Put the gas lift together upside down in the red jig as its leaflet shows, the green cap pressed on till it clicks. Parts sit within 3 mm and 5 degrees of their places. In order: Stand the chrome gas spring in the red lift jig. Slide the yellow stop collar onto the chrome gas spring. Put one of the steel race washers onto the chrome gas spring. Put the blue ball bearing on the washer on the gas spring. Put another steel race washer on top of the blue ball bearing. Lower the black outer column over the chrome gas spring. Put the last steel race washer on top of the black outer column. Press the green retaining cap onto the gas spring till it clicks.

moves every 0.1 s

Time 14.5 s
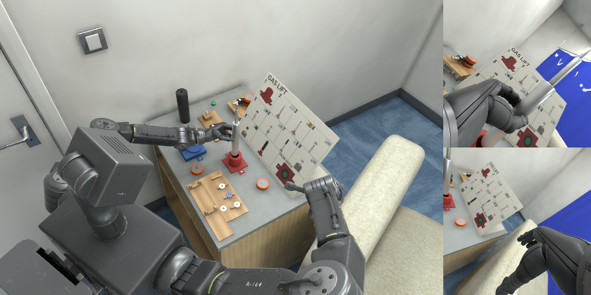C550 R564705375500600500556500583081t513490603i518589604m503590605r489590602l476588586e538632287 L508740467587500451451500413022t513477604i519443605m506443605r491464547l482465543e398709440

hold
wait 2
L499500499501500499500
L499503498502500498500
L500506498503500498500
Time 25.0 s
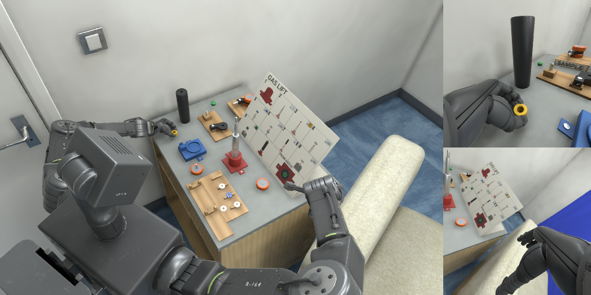C550 R564705375500600500556500583081t513490603i518589604m503590605r489590602l476588586e538632287 L443776505562579502503500400019t513476604i520444605m506444605r492466549l482466544e369706435

L504466496
L509452493
L514440490r500499499l500499500
L517431488500501500500
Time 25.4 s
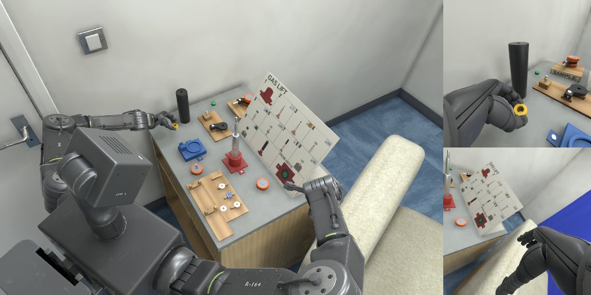C550 R564705375500600500556500583081t513490603i518589604m503590605r489590602l476588586e538632287 L446762504562579502504500400019t513476604i520444605m506444605r492465547l482466543e366700436

L520427487
L521424485e494470502
L522423485e498470503
L522423485
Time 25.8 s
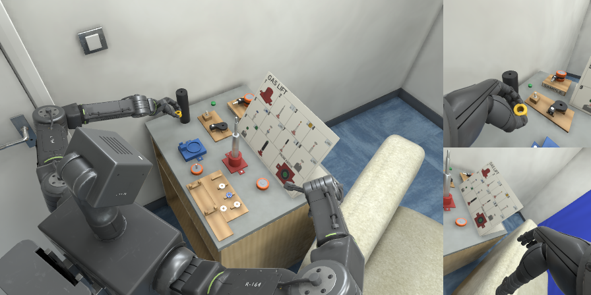C550 R564705375500600500556500583081t513490603i518589604m503590605r489590602l476588586e538632287 L452739500561579502503500400019t513476604i520444605m506444605r492464547l482465543e363691436

L522423485
L522423485
L524425484
L529433481
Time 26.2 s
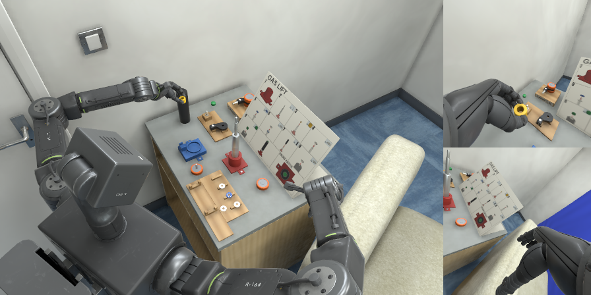C550 R564705375500600500556500583081t513490603i518589604m503590605r489590602l476588586e538632287 L459716496561579502503500400019t513476604i520444605m506444605r492464547l482465543e364684437

L535445477500501501500
L545462471e533482512
L553476466
L561488461
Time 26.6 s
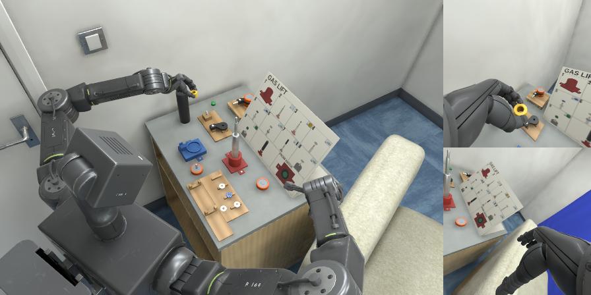C550 R564705375500600500556500583081t513490603i518589604m503590605r489590602l476588586e538632287 L473705488561580502502500400019t513476604i520444605m506444605r492464547l482465543e372679440

L565495459
L567499458
L567501458e561495507
L563503459
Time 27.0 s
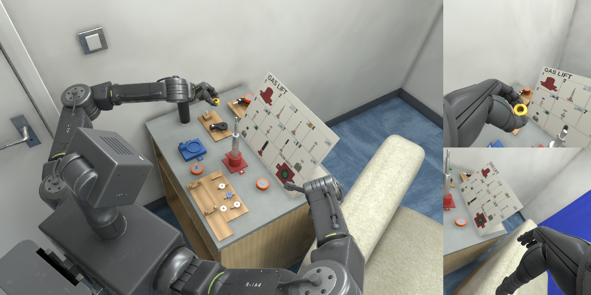C550 R564705375500600500556500583081t513490603i518589604m503590605r489590602l476588586e538632287 L493704475560580501502500400019t513476604i520444605m506444605r492464547l482465543e389677444

L557505463
L545506471
L532509478
L518509487
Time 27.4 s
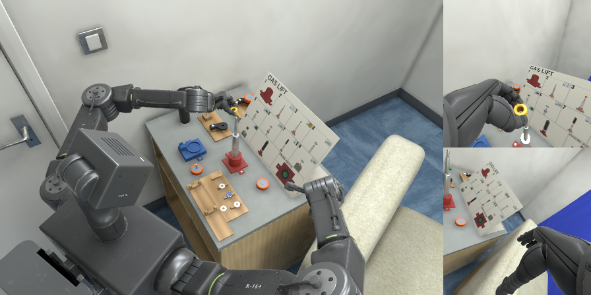C550 R564705375500600500556500583081t513490603i518589604m503590605r489590602l476588586e538632287 L507706467560580502502500400019t513476604i520444605m506444605r492464547l482465543e404677444

L508508493
hold
hold
hold
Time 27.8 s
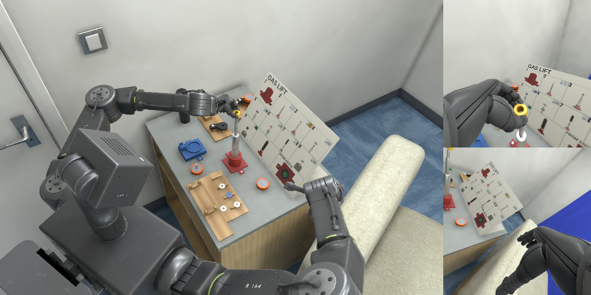C550 R564705375500600500556500583081t513490603i518589604m503590605r489590602l476588586e538632287 L509708466561579502502500400019t513476604i520444605m506444605r492464547l482465543e407678444

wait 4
L498499500
hold
hold
hold
L498503500500500501500
L498506500500500502500
L499512500
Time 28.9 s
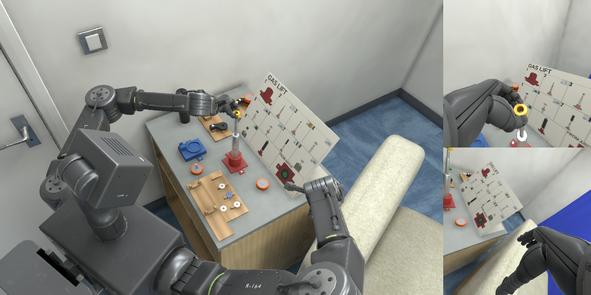C550 R564705375500600500556500583081t513490603i518589604m503590605r489590602l476588586e538632287 L509709466560580502502500400019t513476604i520444605m506444605r492464547l482465543e407678444

L499516499e504503500
L499517499e503504500
L498516498e502505500
Re501499502 L498513499
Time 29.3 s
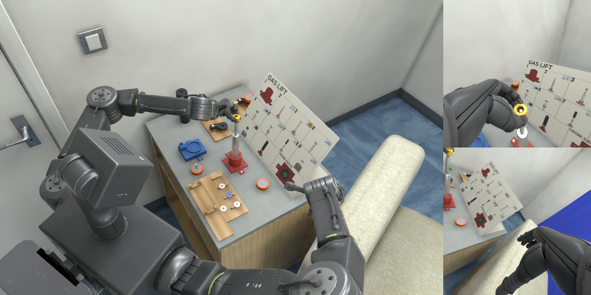C550 R564705375500600500556500583081t513490603i518589604m503590605r489590602l476588586e538632287 L509714466559581502502500400019t513476604i520444605m506444605r492464547l482465543e407680444

L499509501
L499506501
L499506501
L499509499
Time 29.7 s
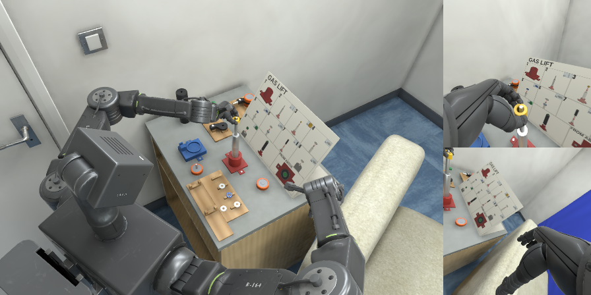C550 R564705375500600500556500583081t513490603i518589604m503590605r489590602l476588586e538632287 L509717466559581501502500400019t513476604i520444605m506444605r492464547l482465543e407680444

L499515499
L499524499
L499531499
L498533499
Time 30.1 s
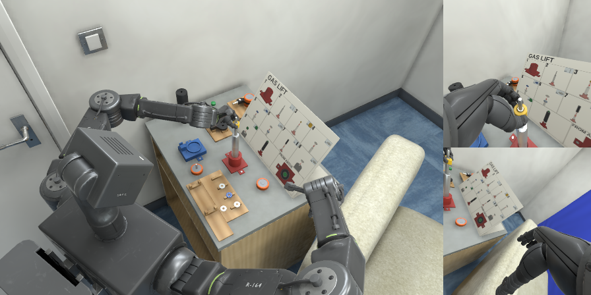C550 R564705375500600500556500583081t513490603i518589604m503590605r489590602l476588586e538632287 L509721466559581501502500400019t513476604i520444605m506444605r492464547l482465543e407684444

L498531499
L498524500501500500500
L499517500
hold
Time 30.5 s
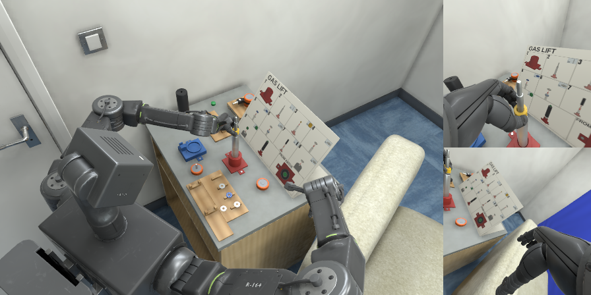C550 R564705375500600500556500583081t513490603i518589604m503590605r489590602l476588586e538632287 L509731466559581502502501400019t513476604i520444605m506444605r492464547l482465543e408689444

hold
hold
hold
hold
Lt500495499i500503499m499503499
